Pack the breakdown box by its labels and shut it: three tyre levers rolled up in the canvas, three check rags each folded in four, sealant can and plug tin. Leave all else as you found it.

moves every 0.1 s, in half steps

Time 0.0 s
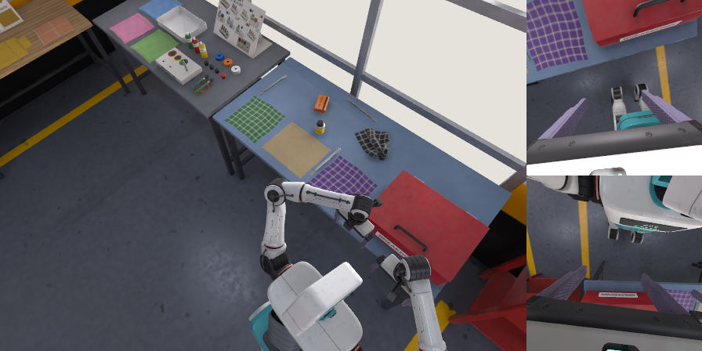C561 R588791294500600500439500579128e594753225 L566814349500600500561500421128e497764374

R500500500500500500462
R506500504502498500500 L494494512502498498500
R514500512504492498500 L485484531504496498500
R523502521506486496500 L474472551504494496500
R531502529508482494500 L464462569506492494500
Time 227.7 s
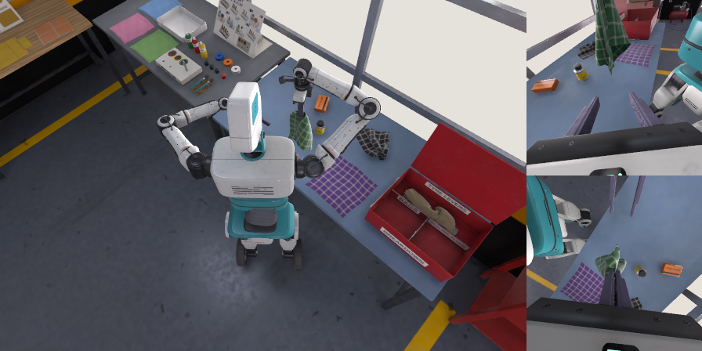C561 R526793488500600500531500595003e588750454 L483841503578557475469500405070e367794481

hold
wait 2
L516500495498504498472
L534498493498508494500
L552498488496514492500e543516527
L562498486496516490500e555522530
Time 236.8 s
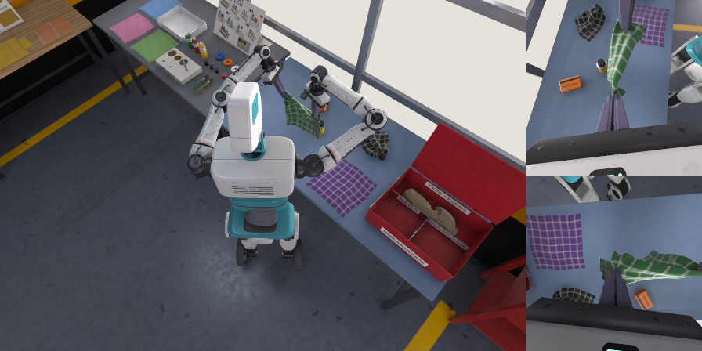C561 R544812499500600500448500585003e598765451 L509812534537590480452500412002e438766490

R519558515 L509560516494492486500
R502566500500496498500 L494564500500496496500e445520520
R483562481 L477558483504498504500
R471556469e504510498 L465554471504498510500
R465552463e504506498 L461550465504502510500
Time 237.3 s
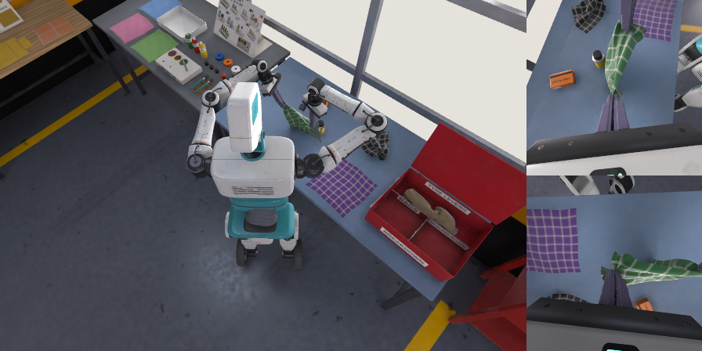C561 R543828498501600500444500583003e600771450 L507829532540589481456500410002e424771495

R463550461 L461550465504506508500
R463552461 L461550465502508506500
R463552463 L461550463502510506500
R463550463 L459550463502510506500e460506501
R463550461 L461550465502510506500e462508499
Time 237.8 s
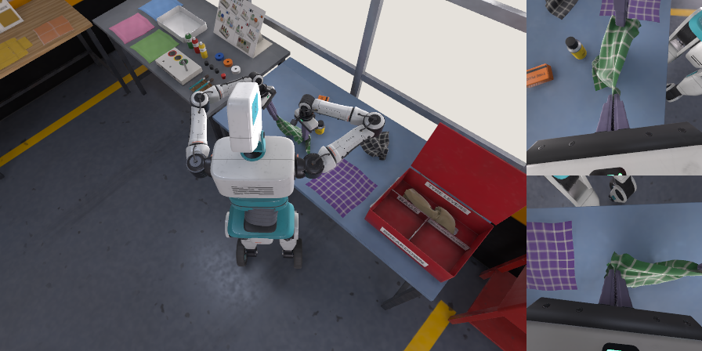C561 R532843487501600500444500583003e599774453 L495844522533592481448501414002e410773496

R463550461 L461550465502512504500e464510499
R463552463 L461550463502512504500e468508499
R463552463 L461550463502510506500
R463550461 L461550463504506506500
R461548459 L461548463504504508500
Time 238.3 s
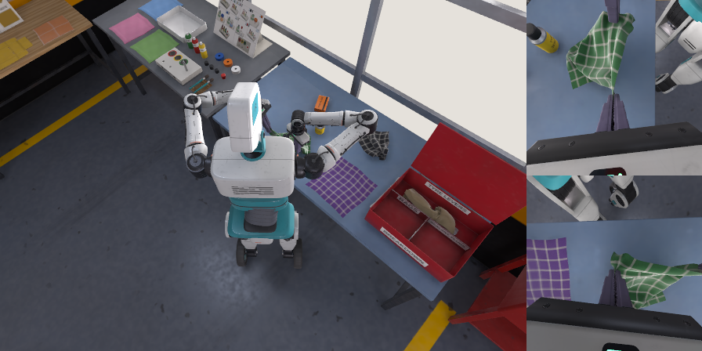C561 R522857477501600500444500583003e594779460 L485858512527594481442501419002e400775495

R459548459 L461546463504502508500
R461548461 L461546463504502508500
R461546461e465522537 L461546463504502506500e478498495
R463542463e465522537 L463540465502500504500
R467534467e465524531 L467532469502500504500e488500496
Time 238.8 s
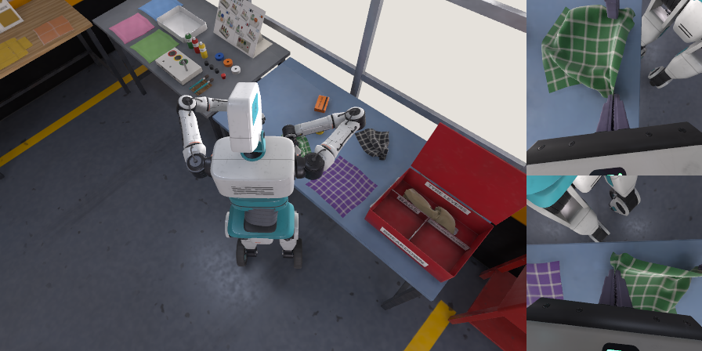C561 R511870467501600500444500583003e585785470 L474870502522596485441500419002e393776494

R473526473e471522525 L473526475e480502495
R479520479e477518519 L479518481
R488510486e486510510 L490510488
hold
hold
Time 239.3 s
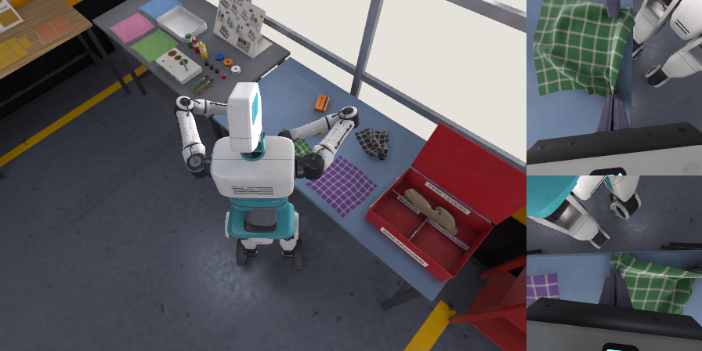C561 R507873463500600500444500583003e579789475 L471873498521597485441500419002e390776493

hold
hold
R506500494500500500540 L496498498500500500540
R510498488500500500540 L494496496500500500540
R512498486500498500540 L492494496500500500540
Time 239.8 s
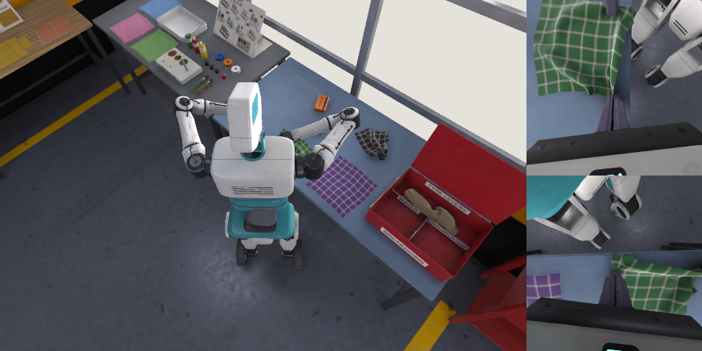C561 R508873462500600500444500583004e580789474 L470873498521597485441500419002e390776493

R512498488500498500540 L492494498500500500540
R508500492500500500540 L494496500500500500540
R502500498500500500522 L498498500500500500529
hold
hold
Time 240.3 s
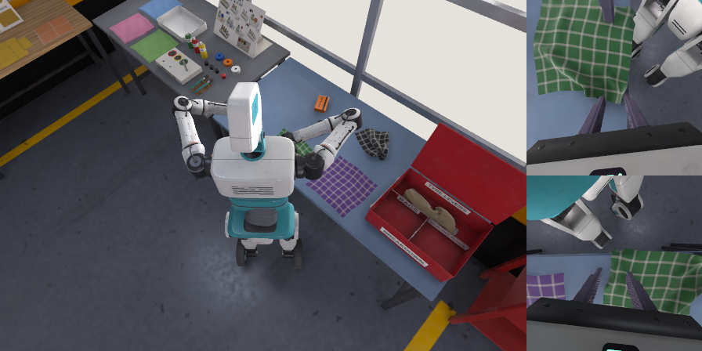C561 R510872460500600500444500583056e582789473 L469872498521597485441500419045e388776492

hold
hold
hold
R502482510 L496484500
R505460522500502500500 L492466502
R513442534500508500500 L490448508500498500500
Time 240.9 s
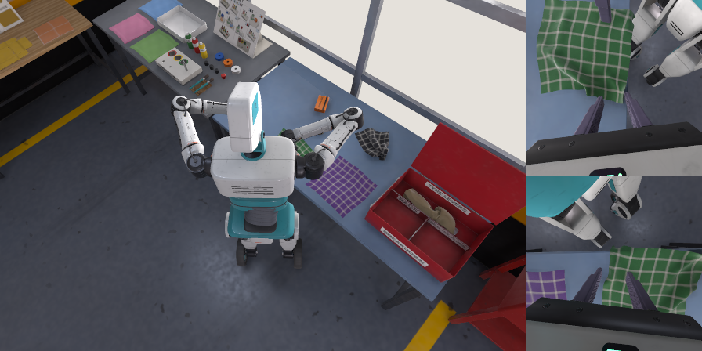C561 R510868463500600500444500583056e583786472 L468868498521597485441500419050e387774491

R525432541500514500500 L492438512498494500500
R535430543500520500500 L497436522500486500500e490466488
R541432543500524498500 L499440530500480500500e492466488
R543434543500528498500 L501444532498476500500e496472490
R545434543500528500500 L505450534498476500500
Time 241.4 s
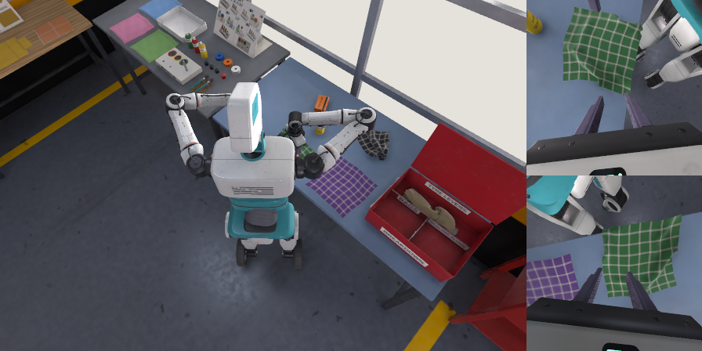C561 R520849474500600500462500592056e593776460 L467852504523597488454500411050e384766488

R546434545500528500500 L507452536500476500500
R543436543500528498500e517472469 L505452534500476500500
R535450533500522498500 L503462526500480500500
R525466521500516498500 L503474518500488500500
R512484512 L502488510500494500500
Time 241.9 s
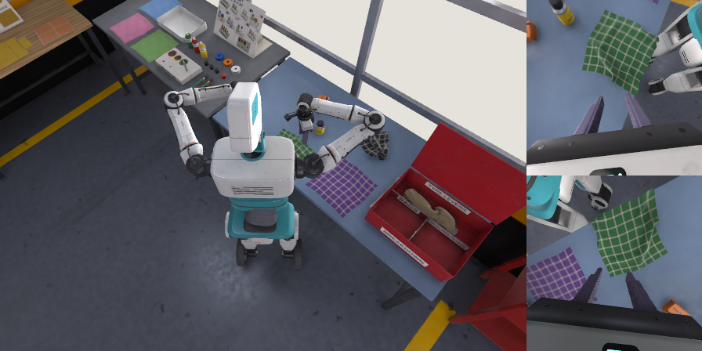C561 R530834483500600500483500599056e598771452 L469840512525597492471500404050e384761487

hold
R500500500500500500500
R500500500
B500500499
B500500490
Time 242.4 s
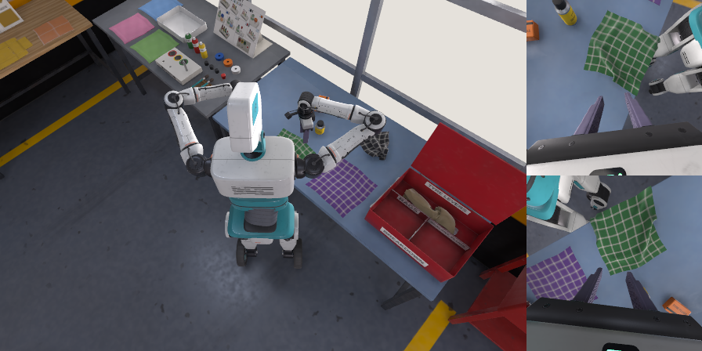C561 R531834484500600500484500599056e598771452 L469840513525597493472500404050e385761487

B500500473
B500500456
R504500498 B500500445
L502500500 B500500441
B500500445
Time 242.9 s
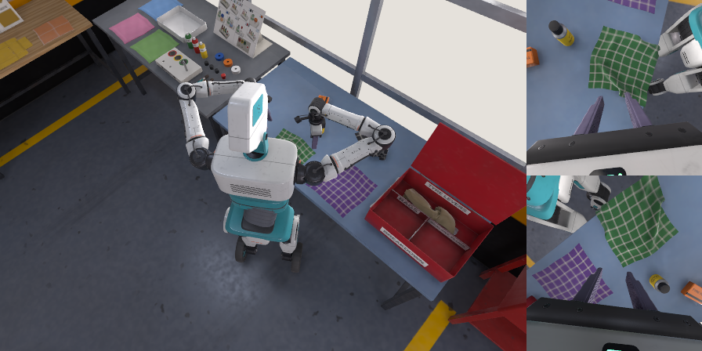C561 R544834473500600500501500600056e605771430 L487840512523597488456500410050e400761501

B500500456
B500500473
R498500502
L496500502
hold
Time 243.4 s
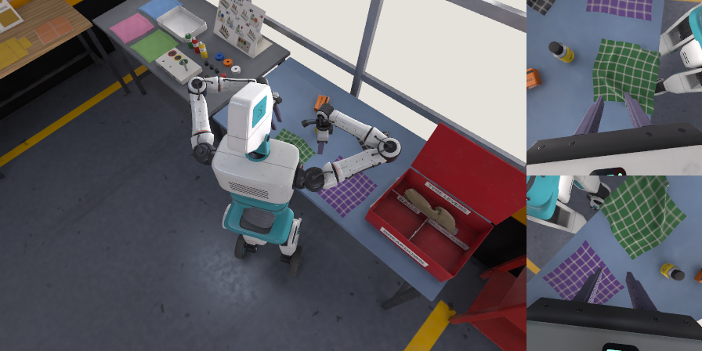C561 R549834467500600500510500600056e607771418 L497840510522597486448500414050e409761507

hold
hold
R503504522500492498529
R504508546502484496500
R506512568502476494500
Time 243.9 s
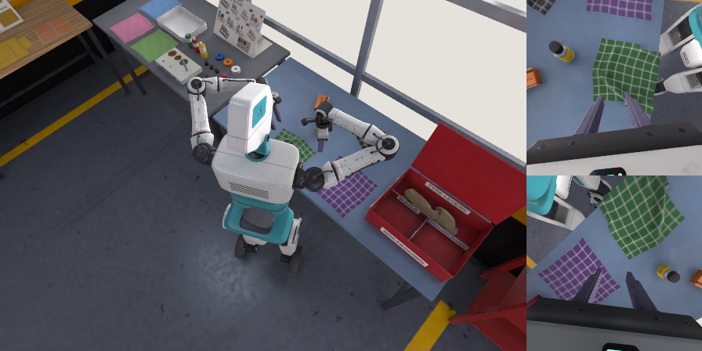C561 R550834472502600500504500600056e605771422 L496840510522597487449500414050e408761507

R509516582502472492500
R511516588502470490500
R511516590504468490500e470498555
R509516592504468492500e470500551
R509516592504468492500e466500551
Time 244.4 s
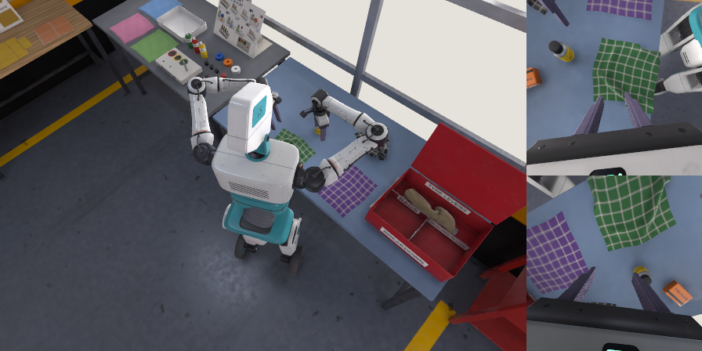C561 R552839495509600503475500597085e597771438 L496840510522597487449500414050e408761507

R511518592504468490500
R509516588506470490500
R506512570506476494500
R506508548504482496500
R505504526
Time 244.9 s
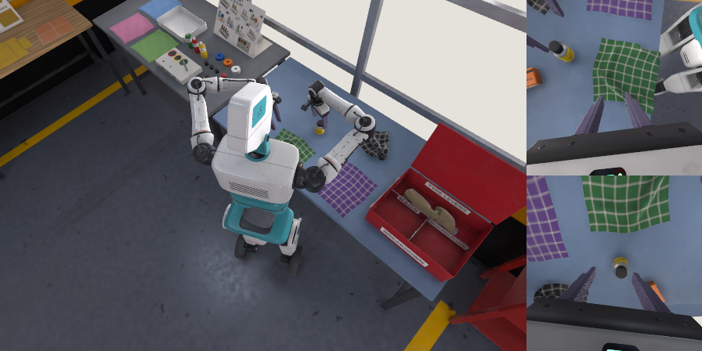C561 R554842515514599507454500589085e589773450 L496840510522597487449500414050e408761507

R502500508502498498500
hold
R500500500
R500502502
R500514506
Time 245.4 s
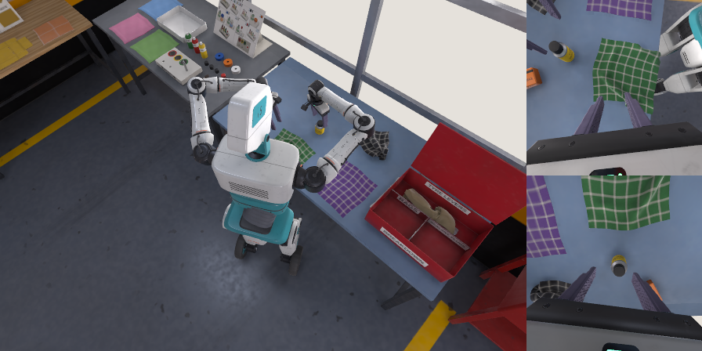C561 R555843517515598509451500587085e588773450 L496840510522597486449500414050e408761507

R500530512
R503548520
R503558524
R505564518
R508564512
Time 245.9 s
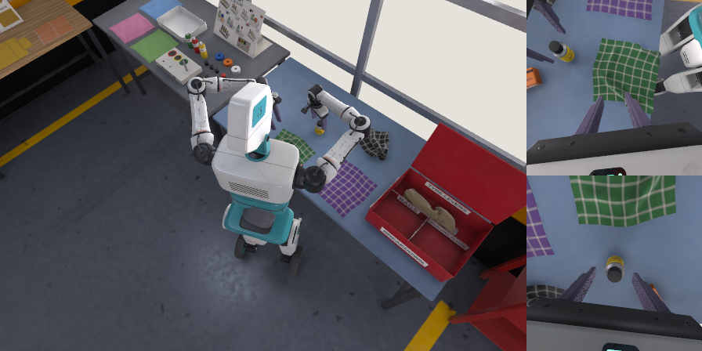C561 R555854521515599508452500587085e586780454 L496840510522597486449500414050e408761507

R510566508
R510564506
R508550504
R506534504
R502516502
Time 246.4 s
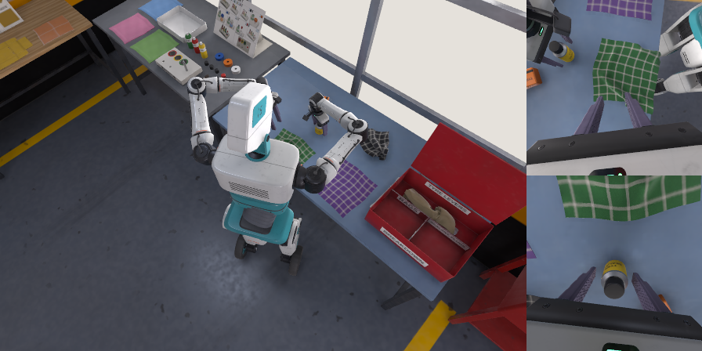C561 R558871523515598508451500587085e585787455 L496840510522597486449500414050e408761507

hold
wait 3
R500500500500500500494
hold
hold
hold
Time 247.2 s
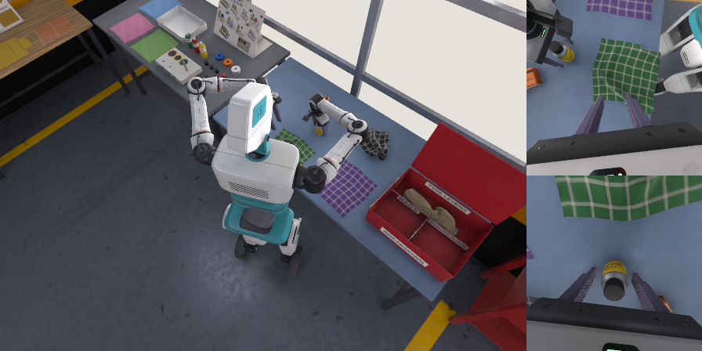C561 R558871523515598509451500587079e585787455 L496840510522597486449500414050e408761507

hold
R500500500500500500494
hold
R500500500500500500494
hold
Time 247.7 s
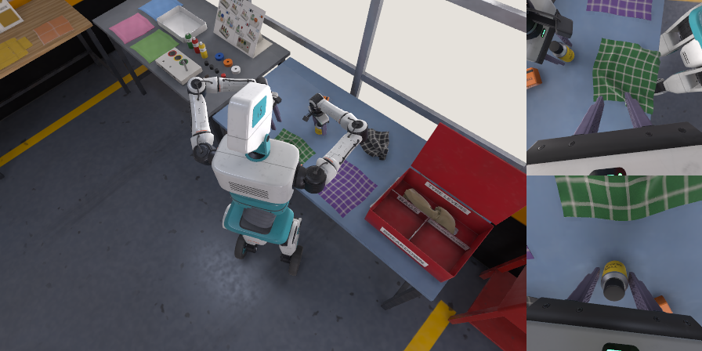C561 R558871523515598509451500587067e585787455 L496840510522597486449500414050e408761507

R500500500500500500494
hold
R500500500500500500494
hold
R500500500500500500494
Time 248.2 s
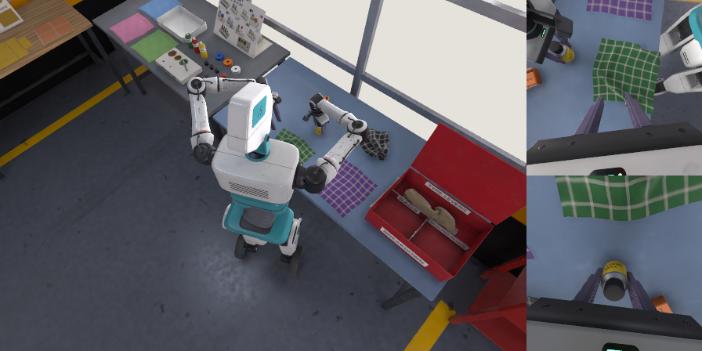C561 R558871523515598509451500587051e585787455 L496840510522597486449500414050e408761507

hold
R500500500500500500494
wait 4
R500476498
R500450494
R505426482500504500500
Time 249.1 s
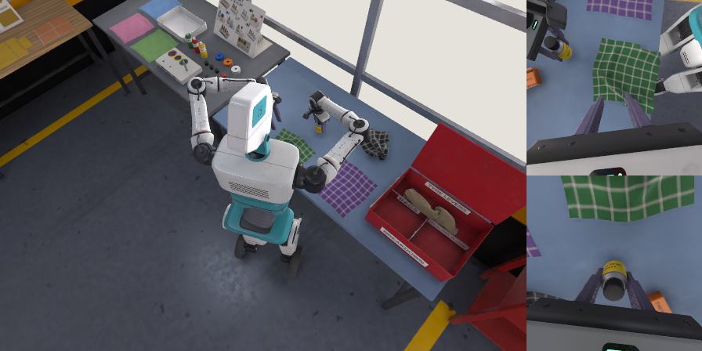C561 R558866523515598509451500587051e586785454 L496840510522597486449500414050e408761507

R513416464500510500500
R524420445500518500500
R532434431498522500500e540464449
R537444423498526500500e542468441
R539450419498528500500e542474435
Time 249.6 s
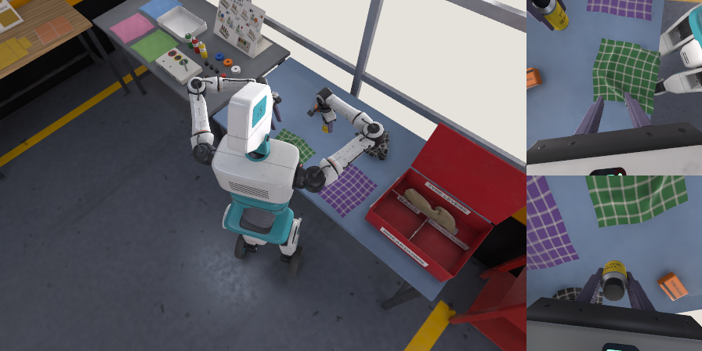C561 R566845505517598507469499595051e596775441 L496840510522597486449500414050e408761507

R541454417498528500500
R541456415498528500500
R543460413498530500500
R545466412498528500500
R547478410496526500500
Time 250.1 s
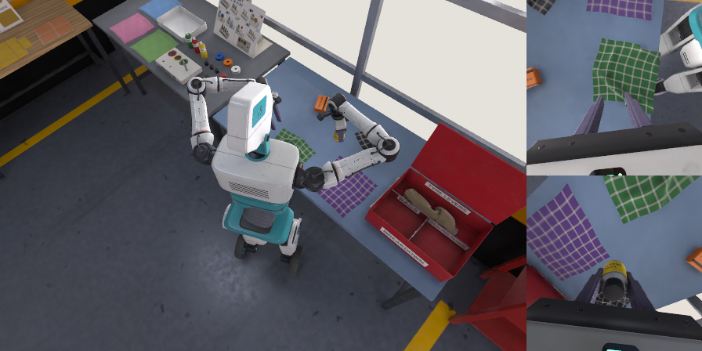C561 R577835481518598502495499600051e606772420 L496840510522597486449500414050e408761507

R549486410496526500500
R551492410498526500500
R551496408500526500500
R549498408498526500500
R549496408498524500500
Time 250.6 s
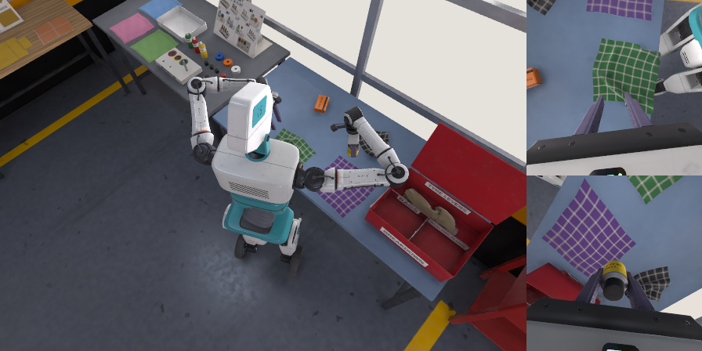C561 R591833456517599498519499598051e611778394 L496840510522597486449500414050e408761507

R551496410498524500500
R551498410498524500500
R551498410498524500500
R551496410498524500500e471544417
R551496410498526500500e467540419
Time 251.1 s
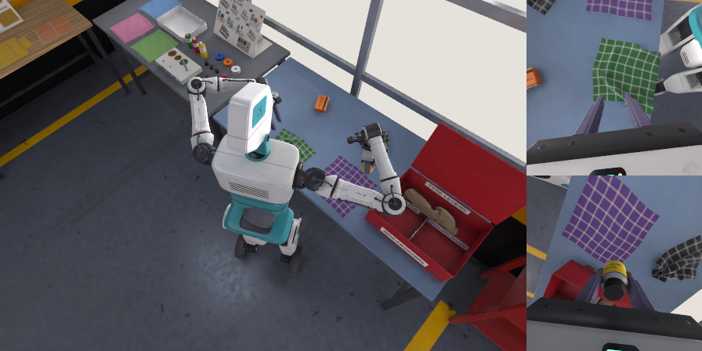C561 R603832434515599494538500592051e606789368 L496840510522597486449500414050e408761507

R551498410498524498500e461524421
R551498410498522498500e457508425
R551496410498522500500e454500426
R553496412498518500500e452484434
R555498414498514498500e448466434
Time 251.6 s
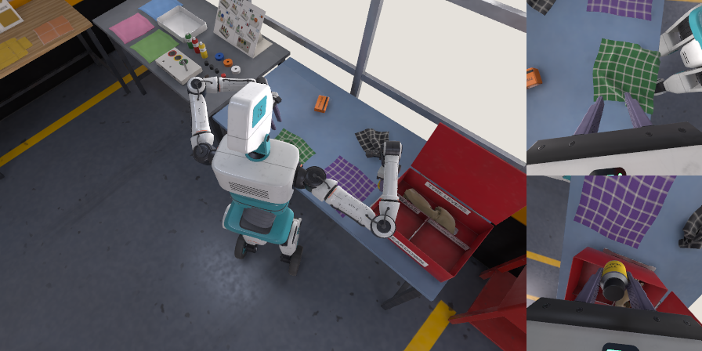C561 R619832407513599490558500582051e593791347 L496840510522597486449500414050e408761507

R557500416500512498500e448456440
R557500418500508500500e448450452
R559500418500506500500e451442460
R559500418500506498500e457452469
R559500418500506498500
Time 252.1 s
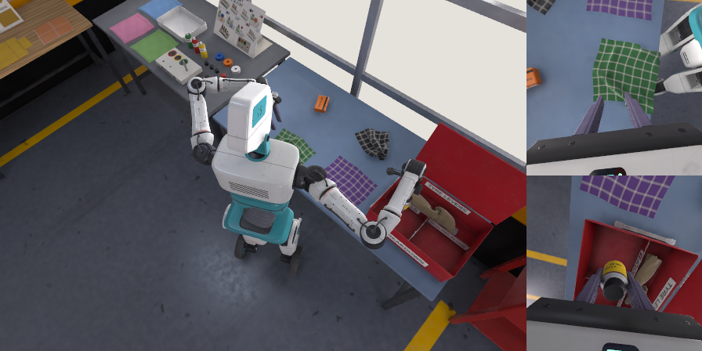C561 R635832384513599490564500577051e580778335 L496840510522597486449500414050e408761507

R559500418500506498500
R559502418498506498500
R559502418498506498500
R559500418e504506502
R559500418500506498500
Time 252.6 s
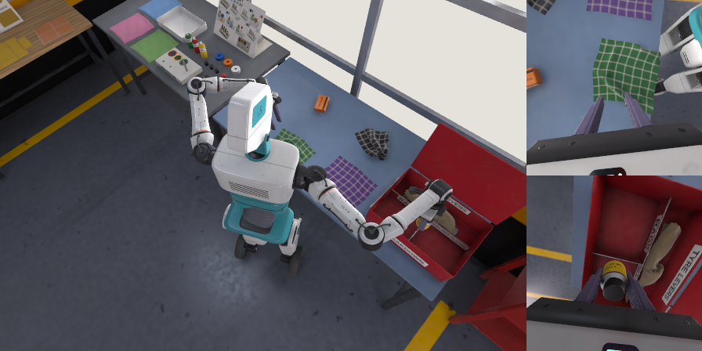C561 R650832363512599489567500574051e577776333 L496840510522597486449500414050e408761507

R559502418
R557502420498506500500
R554502428498506500500
R550502436498504498500
R540502449498504498500e525508521
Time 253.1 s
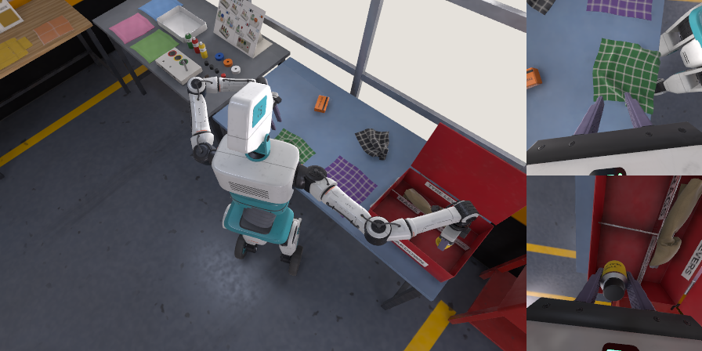C561 R665833342512599488571500571051e583776338 L496840510522597486449500414050e408761507

R529500463
R515500481
hold
hold
hold
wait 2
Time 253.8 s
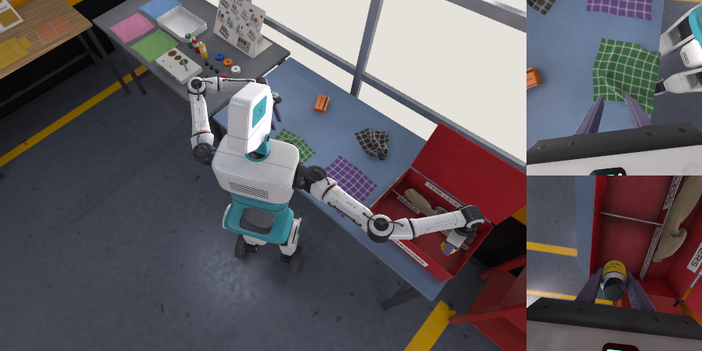C561 R669833336512598487572500570051e586777340 L496840510522597486449500414050e408761507

hold
R502498502
hold
hold
hold
R504520494
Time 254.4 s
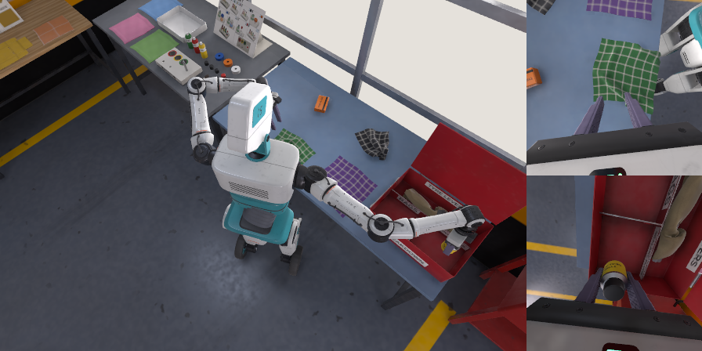C561 R669833337512598487572500570051e587777341 L496840510522597486449500414050e408761507

R508542488
R511562482
R513576480
R509582484
R506584490e506536502
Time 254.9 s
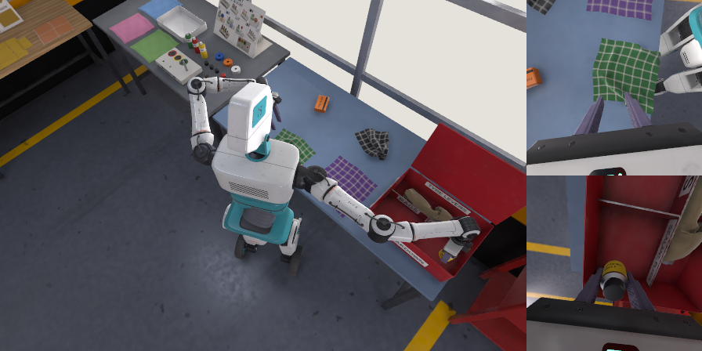C561 R672851332512599488572500570051e589783342 L496840510522597486449500414050e408761507

R502586496e502540504
R500582500
R500564502
R500542500
R498520500
